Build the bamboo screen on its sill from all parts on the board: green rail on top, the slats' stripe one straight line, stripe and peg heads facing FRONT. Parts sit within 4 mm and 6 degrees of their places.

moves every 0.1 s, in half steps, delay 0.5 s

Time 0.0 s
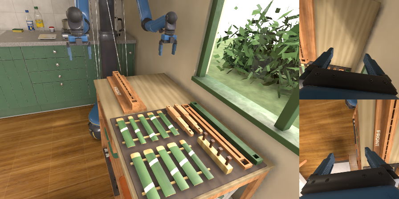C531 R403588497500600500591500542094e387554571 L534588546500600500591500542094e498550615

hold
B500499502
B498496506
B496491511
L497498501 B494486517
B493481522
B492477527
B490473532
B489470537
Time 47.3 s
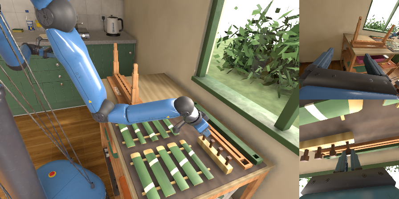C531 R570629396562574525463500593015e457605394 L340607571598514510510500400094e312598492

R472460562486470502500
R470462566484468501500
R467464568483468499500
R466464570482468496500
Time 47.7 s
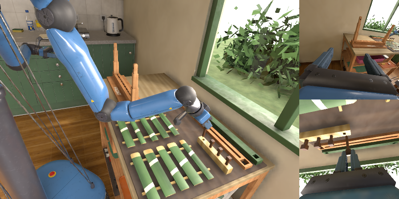C531 R569619399560576526459502591015e460604394 L340607571598514510510500400094e312598492

R465464572483468494500
R464466574484468493500
R461468577484468491500
R460468578484470491500
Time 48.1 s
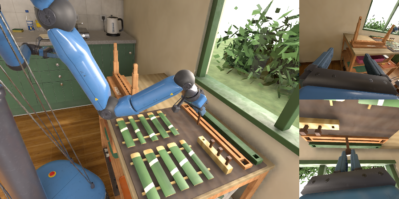C531 R563610412552580530439510579015e463603397 L340607571598514510510500400094e312598492

R457470579484470491500
R455472580483468488500
R452474581484468486500
R448476584486470487500
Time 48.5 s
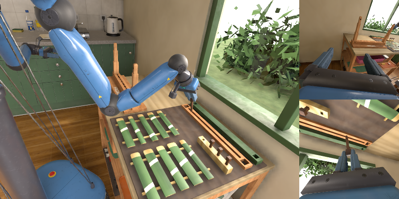C531 R555602428548582531423523559015e463602403 L340607571598514510510500400094e312598492

R446478585486470487500
R444482584486470487500
R440484583486470487500
R438488584486470487500
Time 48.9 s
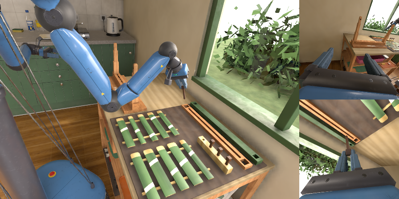C531 R545596445548582532414536536015e462602410 L340607571598514510510500400094e312598492

R436490583486472487500
R433494579486472487500
R429498578486472487500
R428502577485472489500
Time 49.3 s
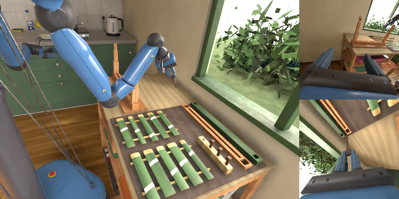C531 R533591464549581534413548511015e458603417 L340607571598514510510500400094e312598492

R427506574484474491500
R426510572484474491500
R425514569484474491500
R422516565483474490500
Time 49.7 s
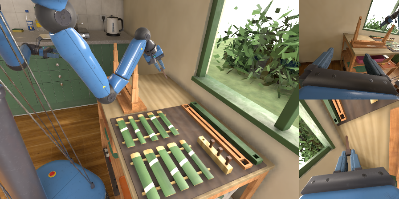C531 R519589483549580535419556486015e452602425 L340607571598514510510500400094e312598492

R421518563481476489500
R420522560481476489500
R416524558481476489500
R416526554479476488500
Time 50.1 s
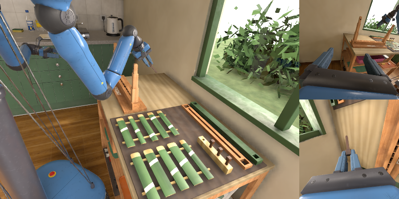C531 R502590500548580536429560463015e446602432 L340607571598514510510500400094e312598492

R418530550479478488500
R416532550479478488500
R415534547478478486500
R417534543476478485500
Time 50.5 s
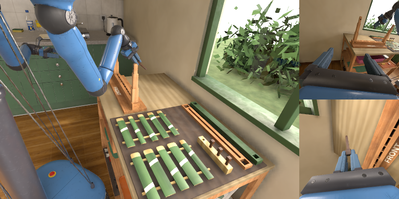C531 R485595514549581533443558442015e438601438 L340607571598514510510500400094e312598492

R419536538476476485500
R421538534477476483500
R423538533479478484500
R429538531479478484500
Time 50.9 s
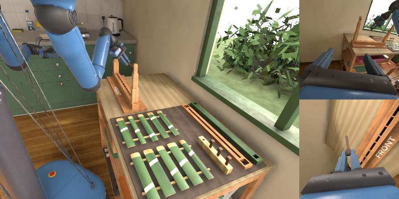C531 R466601526551581528460551424015e430599444 L340607571598514510510500400094e312598492

R434540529478478481500
R437542528480478482500
R444544527480476482500
R450546528480474482500
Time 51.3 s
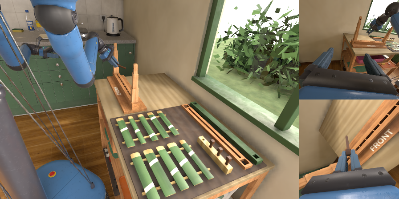C531 R447610535557579523481540410015e421596449 L340607571598514510510500400094e312598492

R459548532481474485500
R467552533484474486500
R476552533485474489500
R486550531488474492500
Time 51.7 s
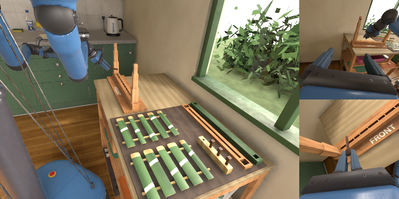C531 R432619542565574520501525403015e412591454 L340607571598514510510500400094e312598492

R496538524490480498500
R500526515494488499500
hold
R500504500500498500500
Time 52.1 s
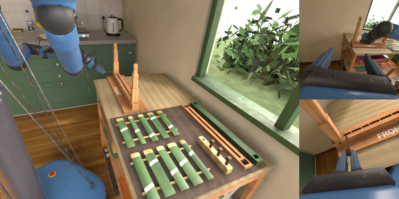C531 R423630549570568523523509403015e406584460 L340607571598514510510500400094e312598492

hold
hold
hold
hold
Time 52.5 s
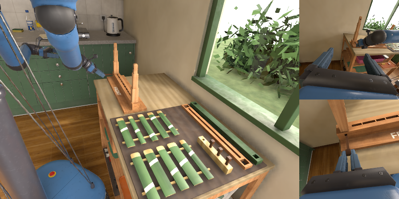C531 R421639554569567528537500407015e404578465 L340607571598514510510500400094e312598492

R504498502
R508498501
R510498502
R510500502
R509500504
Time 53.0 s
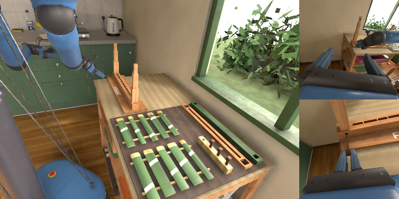C531 R421639554569567528538500408015e404579464 L340607571598514510510500400094e312598492

R509500504
R511498505
R512498503
R512500503
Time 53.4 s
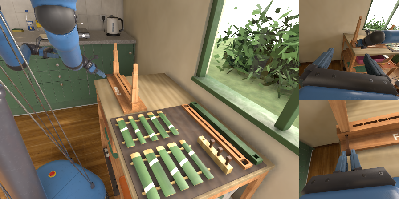C531 R422639555569567528538500408015e405579465 L340607571598514510510500400094e312598492

R511500505
R509498504
R509498504
R510500502
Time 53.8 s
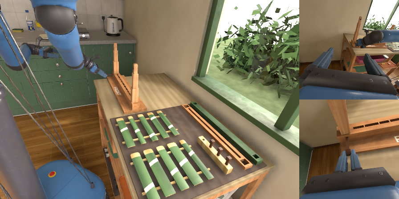C531 R425639556569567528538500408015e406578465 L340607571598514510510500400094e312598492

R510500502
R512500503
R511498505
R511498505
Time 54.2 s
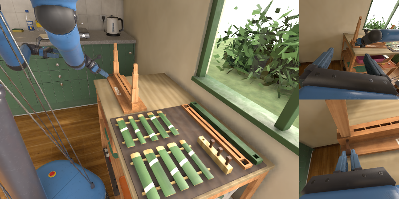C531 R427639557569567528538500408015e407578466 L340607571598514510510500400094e312598492

R509500504
R510500502
R510498502
R511498505
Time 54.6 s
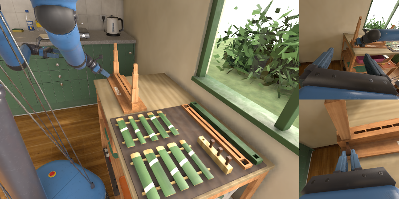C531 R429639558569567528538500408015e408577467 L340607571598514510510500400094e312598492

R511500505
R509500504
R509498504
R510498502
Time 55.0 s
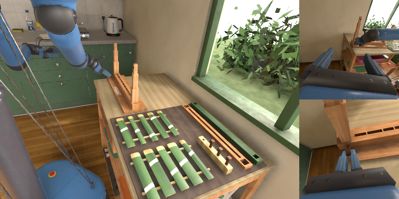C531 R432639559569567528538500408015e409576468 L340607571598514510510500400094e312598492

hold
hold
R500500500500500500513
hold
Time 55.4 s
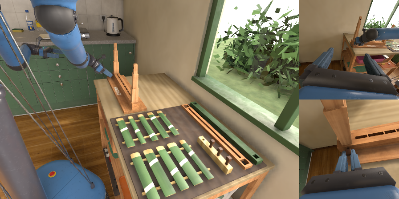C531 R434639560569567528538500408015e410575469 L340607571598514510510500400094e312598492

hold
hold
hold
hold
hold
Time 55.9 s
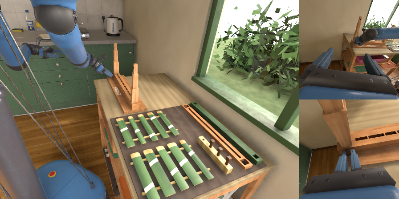C531 R435639560569567528538500408015e410575469 L340607571598514510510500400094e312598492

hold
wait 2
R495496498
R489492495
R483484488503504499500
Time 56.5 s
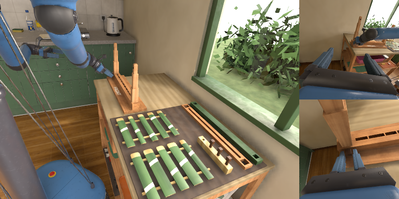C531 R435639560569567528538500408028e410575469 L340607571598514510510500400094e312598492

R480476482505508498500
R486466474511512496500
R495458467515518496500
R507454459520524496500
R517450457523526497500
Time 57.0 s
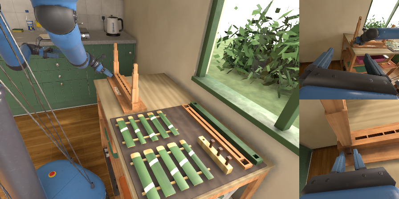C531 R433638559569567528538500407028e410576468 L340607571598514510510500400094e312598492

R526450457524528500500
R534450458523528502500
R541452457523526506500
R549454456524524509500
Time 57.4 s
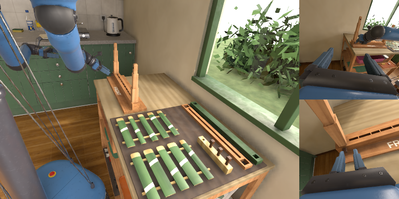C531 R431630553573563526527508404028e409583462 L340607571599514510510500400094e312598492

R557454456525524512500
R564456457525524513500
R570458457524522515500
R575458457524522515500
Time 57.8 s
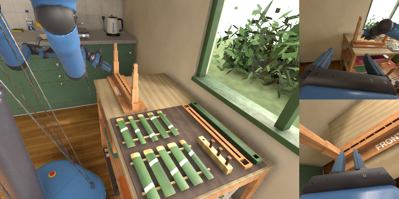C531 R437619544578559522507526404028e411590455 L340607571599514510510500400094e312598492

R578460454524520515500
R579462452524518515500
R581462451525518513500
R582464450525518513500
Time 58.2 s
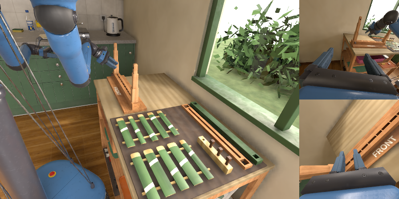C531 R450609534575563520486544411028e417596448 L340607571599514510510500400094e312598492

R581466449523518513500
R581468447523516513500
R580470444523516513500
R579472442521518512500
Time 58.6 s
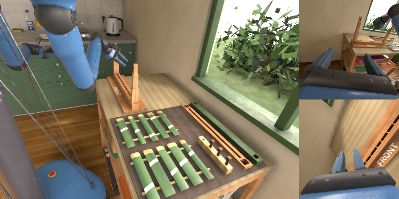C531 R468600524570568522468557424028e425600442 L340607571599514510510500400094e312598492

R578474439522518510500
R577476436522518510500
R576480434520518509500
R575482431520518509500
